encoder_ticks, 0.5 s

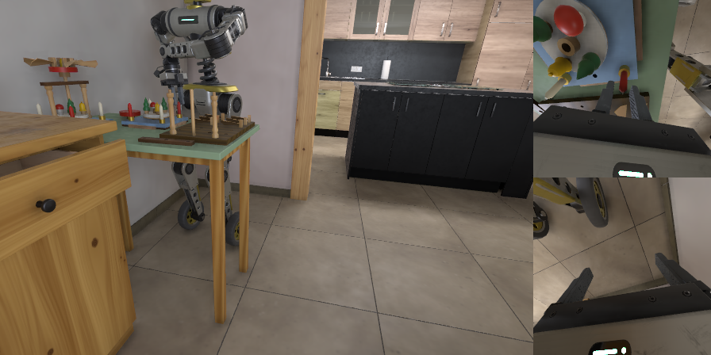R joints -32 16 -30 31 -33 2 -117, -143 -290 469, -7 5 -100, 6 -100 -5, 110. L joints 66 21 -99 120 -118 99 4, 279 68 871, 4 20 -98, -99 13 -1, 28. Torso joints 465. Base. Camera 1265 1021 1032, -83 -42 -36, -47 88 4
1689,2228,1704,2405,1670,2066,722,110,2801,2290,926,3413,707,3169,2091,28,465,0,0,2048

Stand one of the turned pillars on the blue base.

1689,2229,1702,2406,1670,2066,723,110,2944,2442,1027,3428,884,3165,1991,28,464,0,0,2048
